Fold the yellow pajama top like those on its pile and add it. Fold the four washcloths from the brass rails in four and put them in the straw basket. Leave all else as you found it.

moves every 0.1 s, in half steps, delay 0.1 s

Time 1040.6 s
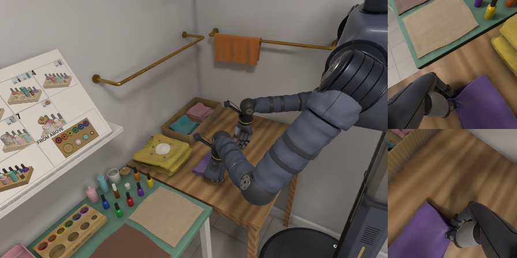C535 R533711504456580460538557573000t515538625i522552626m505551626r488547621l472548609e625652501 L506711459515580558547443567000t514459624i522448626m503453625r487453622l472451609e532641373

R500500500
hold
Rt506544475i496473486l500501500 Lt507460476m502512493
Rt504531485i497484493m499495496r499507502l498507501 Lt505471485i497518492m501504496r499494500l499495501
Rt501504496i499506499m498513500r499515501l498517502 Lt502496496i499499498m500488500r500487501l498487501
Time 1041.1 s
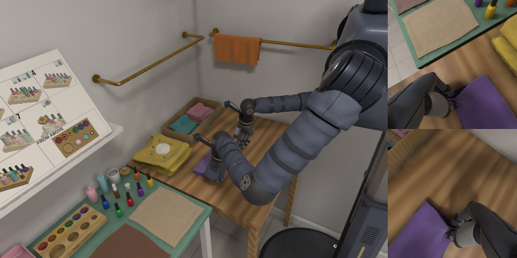C535 R533711504456580460538557573000t515538625i522552626m505551626r488547621l472549609e625652501 L506711459515580558547443567000t514459624i522448626m503453626r487453622l472451609e532641373

Rt500483500i501520500m499521500r499525502l500523501 Lt500515500i499485500m500481500r500484500l499482500
Rt501478500i503520499m500518499r501517500 Lt500519501i497483499m501483500r500483500l501483500
Rt500480501i502517499m500513500r501509499l501509499 Lt501519502i498484499m501487500r500489499l501490499
Rt500492500i501507499m500506500r500506498l501507499 Lt500507500i499494499m500494500l501495499
Rt500499500i500502500 Lt500501500i500499500m500498500
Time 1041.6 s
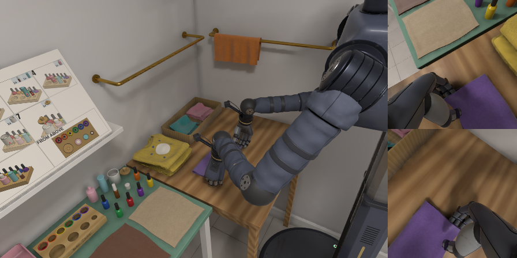C535 R533711504456580460538557573041t515518624i521575625m504574625r488572622l472574610e625652501 L506711459515580558547443567032t515477624i521429625m504431625r487431622l472430609e532641373

Rr500503500l501503499 Li501502500
Lt500499500
Li500501500
hold
Rm500502500
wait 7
R502500503m500501501 L499500498
R503500505 L497500495
